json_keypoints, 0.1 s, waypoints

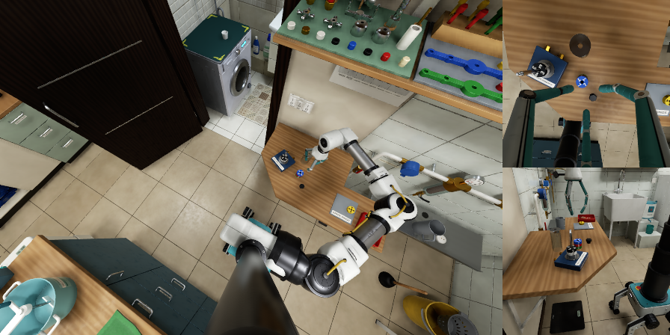R 554 -100 992, 1 0 -100, -45 -89 -1, 59, tips 0 -36 200, 31 18 199, -31 18 200. Base. Camera 28 20 1976, 31 18 -93, 48 -88 0
{"arm": {"points": [553.8, -100.8, 1111.7, 572.0, -64.9, 992.0, 536.9, -135.4, 991.5], "thumb": [0.0, -35.6, 199.6], "index": [30.9, 18.2, 199.1], "middle": [-31.0, 18.2, 199.8]}, "base": [0.0, 0.0, 0.000]}

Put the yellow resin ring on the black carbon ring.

{"arm": {"points": [543.5, -148.5, 1100.6, 561.5, -113.4, 980.7, 526.9, -183.8, 980.6], "thumb": [0.0, -35.1, 198.8], "index": [31.2, 18.2, 199.1], "middle": [-30.9, 18.1, 199.9]}, "base": [0.0, 0.5, 0.000]}
